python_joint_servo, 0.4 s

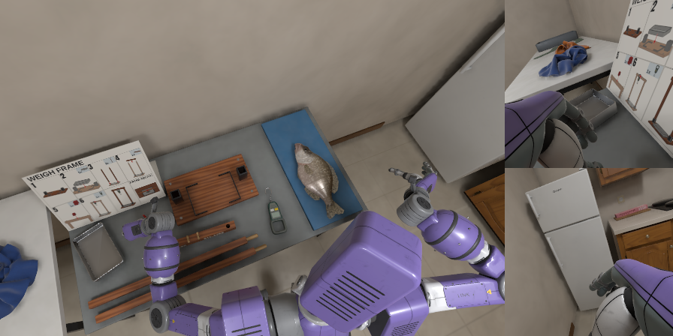R joints 92 104 -46 144 45 -92 151, 423 -445 1091, 78 -7 -62, -6 -100 3, 96, tips 15 -12 123, 21 106 124, 4 106 125, -13 107 122. L joints 43 48 -2 98 2 -101 101, 479 544 821, 26 16 -95, 18 -98 -11, 25, tips 15 -26 125, 23 -67 125, 6 -67 125, -10 -40 66. Torso joints 363. Base. Camera 164 180 1946, 39 -11 -92, -21 -98 3
right.servo_j([1.606, 1.823, -0.809, 2.508, 0.781, -1.606, 2.628])
right.gripper.move(0.096)
right.move_thumb(0.015, -0.012, 0.123)
right.move_index(0.021, 0.106, 0.124)
right.move_middle(0.004, 0.106, 0.125)
right.move_ring(-0.013, 0.107, 0.122)
left.servo_j([0.754, 0.837, -0.027, 1.717, 0.041, -1.757, 1.759])
left.gripper.move(0.025)
left.move_thumb(0.015, -0.026, 0.125)
left.move_index(0.023, -0.067, 0.125)
left.move_middle(0.006, -0.067, 0.125)
left.move_ring(-0.010, -0.040, 0.066)
torso.move(0.363)
base.move(0.000, 0.000, 0.000)

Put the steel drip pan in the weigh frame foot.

right.servo_j([1.606, 1.823, -0.809, 2.508, 0.780, -1.607, 2.628])
left.servo_j([0.924, 0.846, -0.102, 1.324, -0.108, -1.723, 1.841])
left.move_thumb(0.015, -0.027, 0.125)
left.move_index(0.024, -0.067, 0.125)
left.move_middle(0.007, -0.067, 0.125)
